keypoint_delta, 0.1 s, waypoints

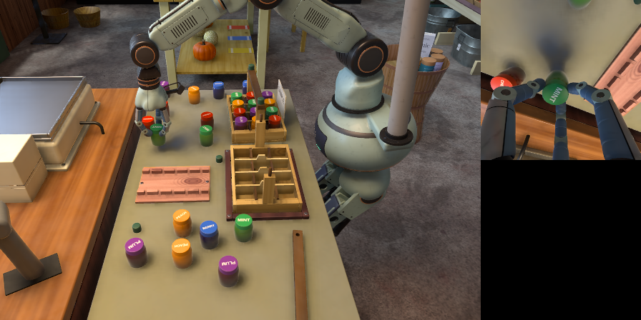R -248 634 935, -1 100 0, -3 0 -100, 34, tips 0 -36 147, 17 10 148, -17 10 147. Base. Camera 715, 1 63 78, 100 -1 0

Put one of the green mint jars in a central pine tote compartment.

R530456484509499483492499516t500504499i489497496m511497495 B500500500
